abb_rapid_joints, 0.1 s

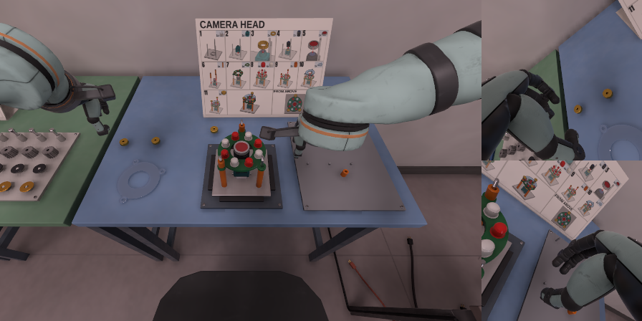R joints 122 59 -106 136 -140 91 -85, 410 -125 166, 0 0 -100, 96 -26 0, 29, tips 13 19 104, 20 61 105, 5 61 105. L joints 92 91 -76 133 96 -95 116, 447 284 203, 0 -1 -100, -94 -34 0, 25, tips 13 -13 91, 13 -66 91, 5 -36 63. Torso joints 251. Base. Head 0 48. Camera 131 1 509, 58 0 -82, 0 -100 0
T_ROB_R: MoveAbsJ [121.6,58.8,-105.8,136.3,-140.0,91.4,-85.3], vmax, fine, tool0;
T_ROB_R: g_MoveTo 29.4;
T_ROB_R: Set_thumb [12.7,18.7,104.0];
T_ROB_R: Set_index [20.1,60.7,105.4];
T_ROB_R: Set_middle [5.3,60.7,105.2];
T_ROB_L: MoveAbsJ [92.4,91.1,-75.8,132.8,95.8,-95.0,116.0], vmax, fine, tool0;
T_ROB_L: g_MoveTo 25.1;
T_ROB_L: Set_thumb [12.9,-13.3,91.0];
T_ROB_L: Set_index [13.2,-65.6,91.2];
T_ROB_L: Set_middle [5.3,-36.3,62.6];
Set_torso [251.2];
Set_base [0.0,0.0,0.0];
Set_head [-0.1,48.0];

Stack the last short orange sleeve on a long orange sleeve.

T_ROB_R: MoveAbsJ [120.9,59.0,-107.9,135.6,-140.7,95.7,-81.1], vmax, fine, tool0;
T_ROB_R: g_MoveTo 29.5;
T_ROB_R: Set_thumb [12.8,18.5,104.0];
T_ROB_R: Set_index [20.1,60.3,105.3];
T_ROB_R: Set_middle [5.3,61.2,105.1];
T_ROB_L: g_MoveTo 25.3;
T_ROB_L: Set_thumb [12.9,-12.8,90.9];
T_ROB_L: Set_index [13.0,-65.8,91.1];
T_ROB_L: Set_middle [5.3,-36.3,62.7];
